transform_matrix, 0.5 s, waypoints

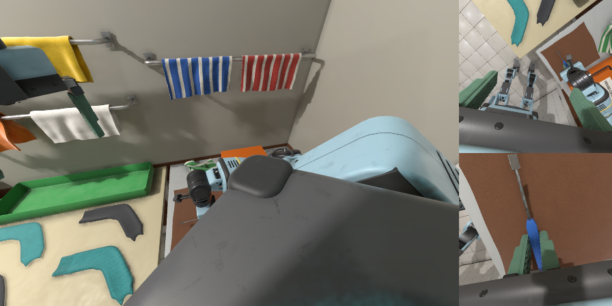R 359 -264 825, 0 -1 -100, 76 -64 1, 15. L 428 -61 1278, 0 0 -100, 0 -100 0, 110. Base. Head -54 40. Camera 102 -69 1420, 45 -62 -64, -81 -58 0
right matrix: 0.644 0.765 -0.004 0.359 0.765 -0.644 -0.015 -0.264 -0.013 0.007 -1.000 0.825; gripper: 0.015
left matrix: 1.000 0.002 0.001 0.428 0.002 -1.000 -0.001 -0.061 0.001 0.001 -1.000 1.278; gripper: 0.110
base: 0.000 0.000 0.000
head: -0.948 0.700

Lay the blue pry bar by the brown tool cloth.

right matrix: 0.644 0.765 -0.002 0.360 0.765 -0.644 -0.014 -0.265 -0.012 0.007 -1.000 0.801; gripper: 0.000
left matrix: 1.000 0.001 0.001 0.428 0.001 -1.000 -0.001 -0.061 0.001 0.001 -1.000 1.278
